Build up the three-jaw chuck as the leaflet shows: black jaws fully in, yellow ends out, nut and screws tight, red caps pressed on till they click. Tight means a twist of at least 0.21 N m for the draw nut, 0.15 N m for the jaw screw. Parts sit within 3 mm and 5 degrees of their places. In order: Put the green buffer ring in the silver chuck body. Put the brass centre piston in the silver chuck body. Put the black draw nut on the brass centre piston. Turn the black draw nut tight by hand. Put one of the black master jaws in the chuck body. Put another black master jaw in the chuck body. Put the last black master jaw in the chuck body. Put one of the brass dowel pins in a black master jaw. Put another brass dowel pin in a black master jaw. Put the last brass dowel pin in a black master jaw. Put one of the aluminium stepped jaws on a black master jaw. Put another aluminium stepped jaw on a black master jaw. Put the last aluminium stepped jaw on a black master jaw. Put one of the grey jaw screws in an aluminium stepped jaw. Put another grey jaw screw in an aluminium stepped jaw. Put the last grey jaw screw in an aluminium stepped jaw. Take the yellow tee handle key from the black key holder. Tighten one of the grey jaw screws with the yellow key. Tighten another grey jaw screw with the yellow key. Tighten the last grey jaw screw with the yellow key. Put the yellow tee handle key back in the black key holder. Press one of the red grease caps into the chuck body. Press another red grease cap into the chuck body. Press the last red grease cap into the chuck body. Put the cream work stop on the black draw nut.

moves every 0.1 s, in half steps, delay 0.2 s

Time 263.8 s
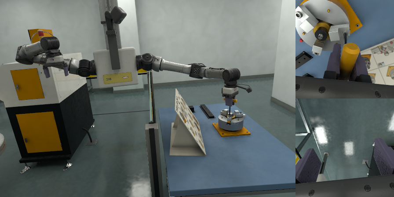C517 R366542532500600500401500489094e300510578 L615607532500600500413500450017e584566607

L501498498500618500500
L501500498500620500500
L501500498500620498500
L500500498500618498500
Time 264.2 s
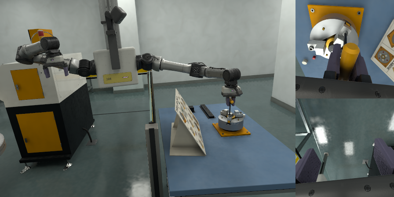C517 R366542532500600500401500489094e300510578 L615607532500600501406499535017e584564607

L500500498500620498500
L500500498500620500500
L500500500500620500500
L500500500500618500500
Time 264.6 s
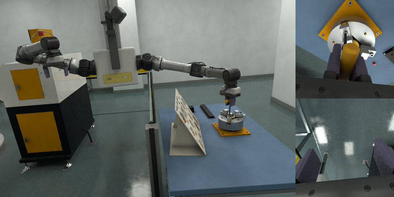C517 R366542532500600500401500489094e300510578 L615607532500600500466500594017e585563607

L500500500500618500500
L500500500500620498500
L500500500500616498500e503488505
L500500500500594498500
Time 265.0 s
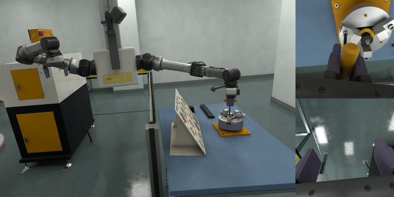C517 R366541532500600500401500489094e300510578 L615607532500600500551500586017e585563608

L500498500500570500500
L500492500500538500500
L500488500500508500500
L502488500500476498500
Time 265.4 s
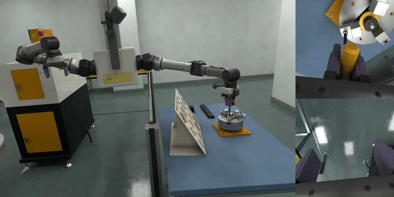C517 R366542532500600500401500489094e300510578 L615607532500600500587500549017e585561608

L502494500500450500500
L500500500500418500500
L500502500500392500500
L502500500500382500500
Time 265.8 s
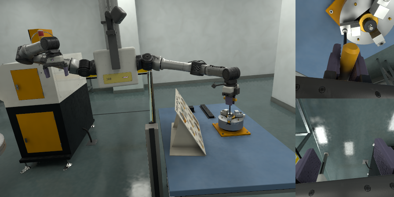C517 R366542532500600500401500489094e300510578 L615605532500600500572500569017e585561608

L502500500500380502500
L502500500500380500500
L500500500500378500500
L500500502500378500500
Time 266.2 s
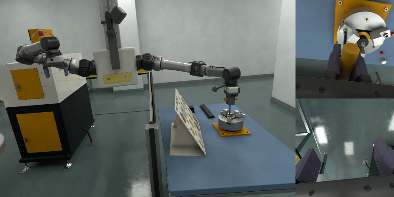C517 R366542532500600500401500489094e300510578 L616605532501600500484500599017e585563607

L500500502500380500500e500498502
L500500502500380500500
L500498502500378500500
L500500502500378502500
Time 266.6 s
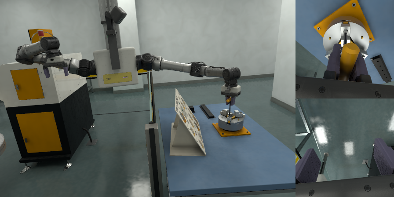C517 R366541532500600500401500489094e300510578 L615605532501600500419500559017e585563607

L500500500500378500500
L500500500500378500500
L498500500500378500500
L499500502500380500500
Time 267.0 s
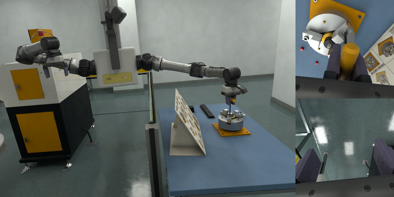C517 R366542532500600500401500489094e300510578 L616605532500600501404500474017e584564607

L498498500500380500500e500500502
L498500500500378500500
L500500500500378500500
L498500499500378500500
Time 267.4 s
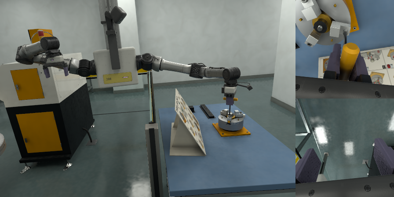C517 R366542532500600500401500489094e300510578 L615605532500600500460500408017e584565607

L498500499500380500500
L498500499498380500500
L500500500500382500500
L500500500500402500500
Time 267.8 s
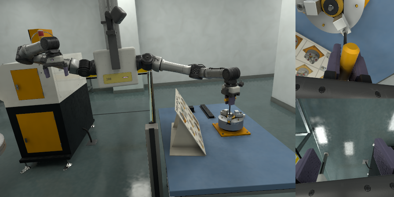C517 R366541532500600500401500489094e300510578 L615605532500600500546500411017e584567607

L500500498500430500500
L500502498500462500500
L500506500
L500508500
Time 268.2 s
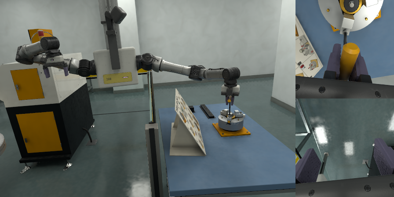C517 R366542532500600500401500489094e300510578 L615605532500600500590500456017e583569607

L500506500
hold
hold
hold
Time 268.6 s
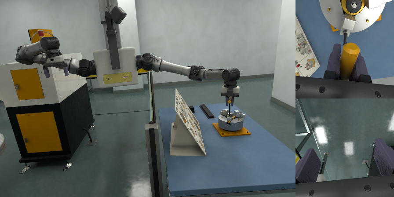C517 R366542532500600500401500489094e300510578 L615607532500600500591500458017e583570607

L500500500500524498500e503494503
L500500500500552498500
L502500500500584500500
L502500500500608500500
L502500501500618500500
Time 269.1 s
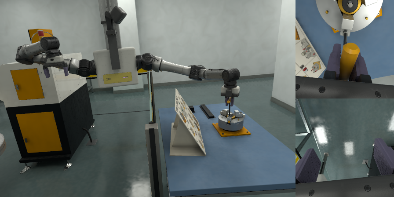C517 R366542532500600500401500488094e300510578 L615607532500600500577500436017e583569607

L500500502500620500500
L502500501500622498500
L502500500500622498500e504486501
L502500500500620500500
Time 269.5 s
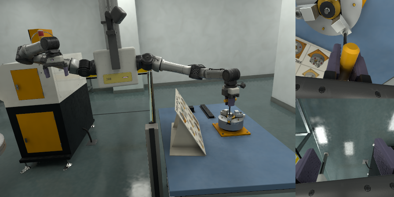C517 R366542532500600500401500489094e300510578 L615607532499600500513500401017e584567607

L502500500500620500500
L502500500500620500500
L502500500500622498500
L501500498500622498500
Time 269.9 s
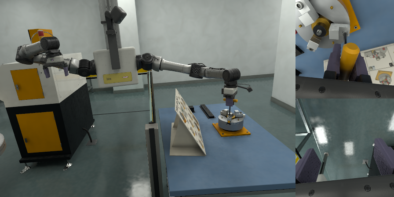C517 R366542532500600500401500489094e300510578 L615607532499600500423500436017e584565607

L501500498500620498500
L501500498500620500500
L501500498500622500500
L501500498500622498500
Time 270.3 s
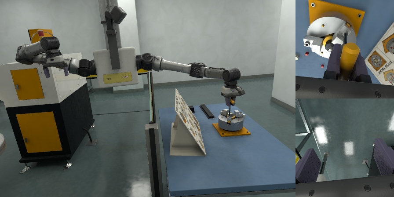C517 R366542532500600500401500489094e300510578 L615607532500600500402500519017e584564607

L500500498500622498500
L500500498500622498500
L500500498500620500500
L500500500500620500500e503488505
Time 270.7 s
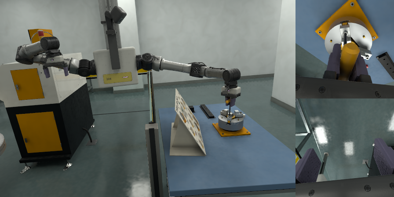C517 R366542532500600500401500489094e300510578 L615607532500600500444500583017e584564607

L500500500500622500500
L500500500500622500500
L498500500500616498500
L498500500500596498500
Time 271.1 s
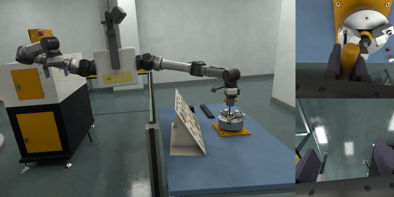C517 R366542532500600500401500489094e300510578 L615607532500600500529500596017e585562607

L500498500500570500500
L502492500500538500500
L502488500500510500500
L502488500500478500500
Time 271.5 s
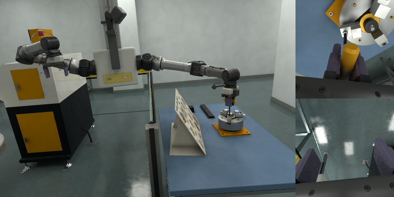C517 R366542532500600500401500489094e300510578 L615607532500600500584500555017e585562608

L502494500500448500500
L500500498500416500500
L500502500500394500500
L500500500500382500500
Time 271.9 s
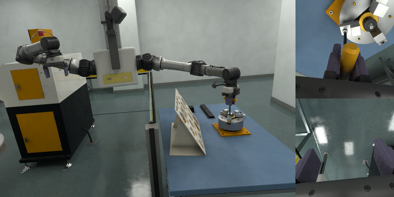C517 R366542532500600500401500489094e300510578 L615605532500600500571500570017e585562608

L502500500500380500500
L502500500500378500500e500500498
L500500500500378500500
L502498501500380500500
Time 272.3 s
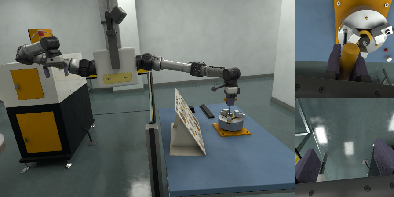C517 R366542532500600500401500489094e300510578 L615605532501600500504500600017e585563607

L500500502500380500500
L500500502500380500500
L500500502500378500500
L500500502500378500500
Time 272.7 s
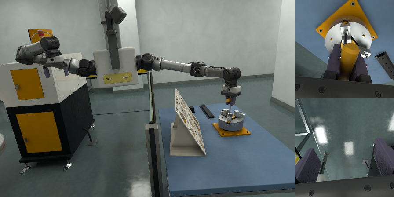C517 R366542532500600500401500489094e300510578 L616605532501600500425500566017e585563607

L499500502500378500500
L498500500500378500500e500500500
L498500500500380500500
L500498500498380500500
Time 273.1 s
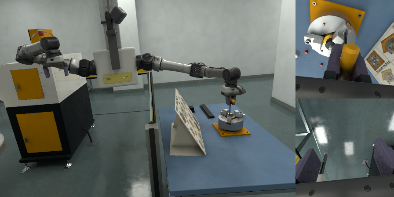C517 R366542532500600500401500489094e300510578 L615605532500600501404500472017e584565607

L498500500498378500500
L498500500500378500500
L498500500500380500500
L500500498500378500500
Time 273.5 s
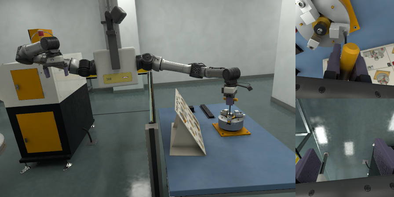C517 R366542532500600500401500489094e300510578 L615605532500600500451500413017e584565608

L500500498500378500500e499502496
L500500498500378500500
L500498500500382500500
L498500500500404500500
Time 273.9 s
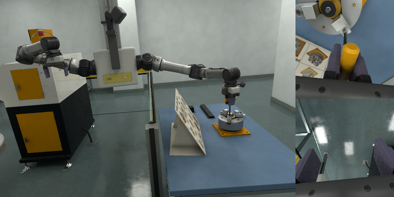C517 R366542532500600500401500489094e300510578 L615606532500600500537500407017e584567607

L500500500500430500500
L500502498500462500500
L500506500500486500500
L500508500
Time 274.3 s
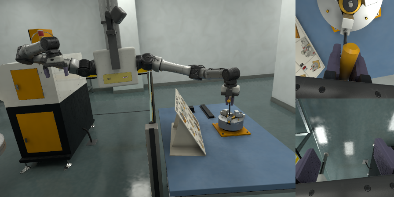C517 R366542532500600500401500489094e300510578 L615605532500600500589500453017e583568607

L500508500
hold
hold
hold
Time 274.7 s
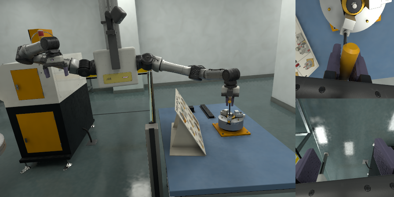C517 R366542532500600500401500489094e300510578 L615607532500600500591500459017e583569607

L500498500500524500500
L500498500500554500500
L500498502500584500500
L502500501498608500500
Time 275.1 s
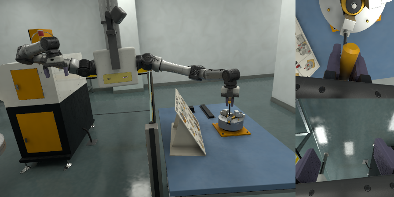C517 R366542532500600500401500489094e300510578 L615607532500600500588500453017e583569607

L502500501498618500500
L502500500500622500500
L502500500500622498500
L502500500500622498500
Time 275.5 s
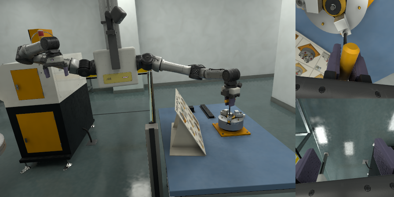C517 R366542532500600500401500489094e300510578 L615607532499600500535500406017e584568607

L502500501500622500500
L502500500500620500500e504484501
L502500500500620498500
L502500500500622498500
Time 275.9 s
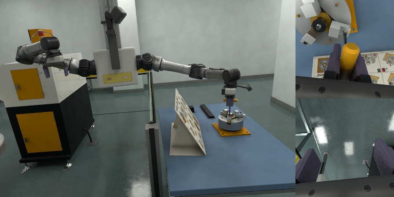C517 R366542532500600500401500489094e300510578 L615607532499600500449500414017e584566607

L502500500500622498500
L501500498500622500500
L501500498500620500500
L501500498500620498500
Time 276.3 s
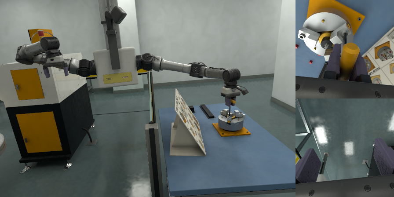C517 R366542532500600500401500489094e300510578 L615607532500600500401500486017e585564608

L501500498500622498500
L500500498500622498500
L500500498500622498500
L500500498500622500500
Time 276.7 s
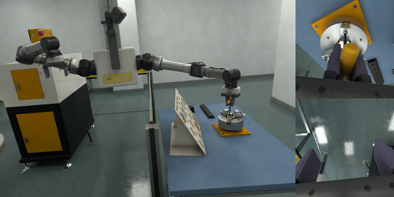C517 R366542532500600500401500489094e300510578 L615607532500600500435500576017e585563607

L500500498500622500500
L500500500500622500500
L500500500500620498500
L500500500500616498500
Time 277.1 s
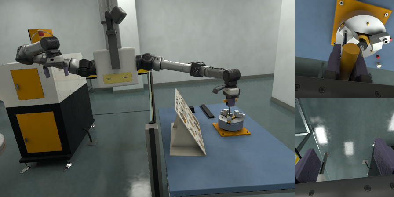C517 R366542532500600500401500489094e300510578 L615607532500600500507500600017e585563607

L500500500500598500500
L500498500500572500500
L500492500500538500500
L500488500500510500500
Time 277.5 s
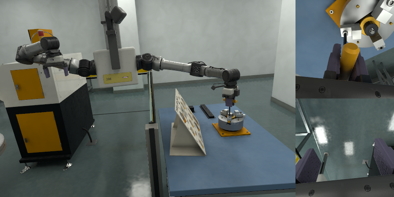C517 R366542532500600500401500489094e300510578 L615607532500600500578500563017e585562608

L502488500500478500500e502488501
L502496500500448500500
L500500500500416500500
L500502500500392500500
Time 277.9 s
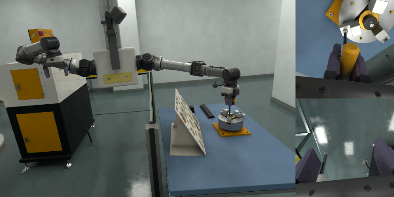C517 R366542532500600500401500489094e300510578 L615606532500600500584500554017e585561608

L502500500500382500500
L502498500500380500500
L500498500500378500500
L500500502500378500500
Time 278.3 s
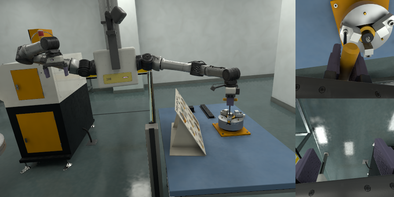C517 R366541532500600500401500489094e300510578 L615606532500600500527500596017e585562608

L500502502500380500500
L500500502500380500500
L500500500500378500500
L500500502500378500500
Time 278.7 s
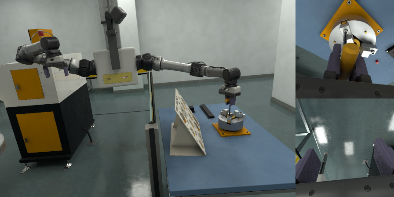C517 R366542532500600500401500489094e300510578 L615606532501600500442500582017e585563607

L500500502500378500500e500500500
L500500502500378502500
L500498500500378500500
L498500500500378500500
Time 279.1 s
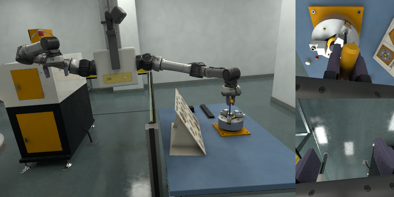C517 R366541532500600500401500488094e300510578 L615606532500600501400500506017e584564607

L498500500500380500500
L498500500500380500500
L498500500500378500500e500502502
L498500500500378500500
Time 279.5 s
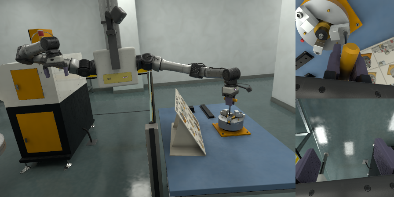C517 R366542532500600500401500489094e300510578 L615606532500600500432500427017e584565607

L500498500500378500500
L500500498500378500500
L500500498498378500500
L500500498500384500500
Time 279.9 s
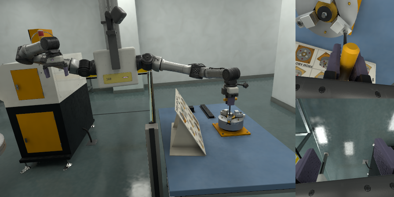C517 R366542532500600500401500489094e300510578 L615606532500600500526500403017e584567607

L500498500500404500500
L500500498500430500500
L500504500500462500500
L500506500
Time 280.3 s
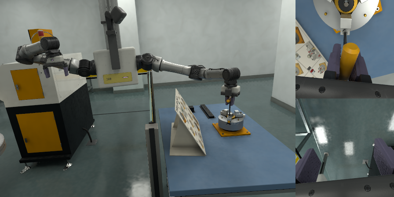C517 R366541532500600500401500489094e300510578 L615605532500600500586500448017e583569607

L500506500500498500500
L500506500
L500506500
hold
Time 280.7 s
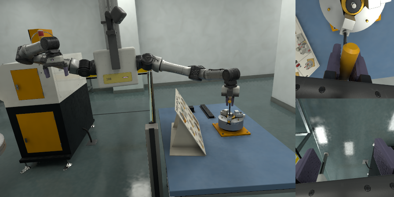C517 R366542532500600500401500489094e300510578 L615607532499600500591500458017e583570607

hold
hold
L500498500500524500500e503490503
L500498500500552498500
